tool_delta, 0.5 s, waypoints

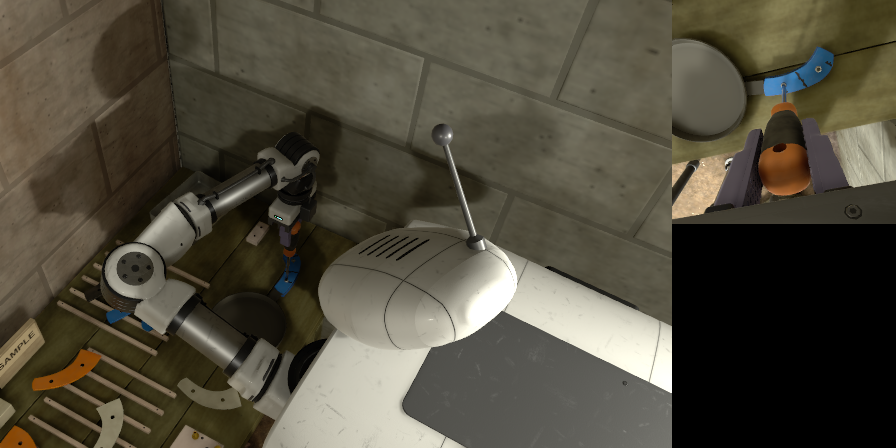R 1 1054 873, -1 100 1, 45 0 89, 30. Base. Camera 1237, 7 76 65, 100 -9 0

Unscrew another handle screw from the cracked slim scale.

R501501512500500463491 B500500500
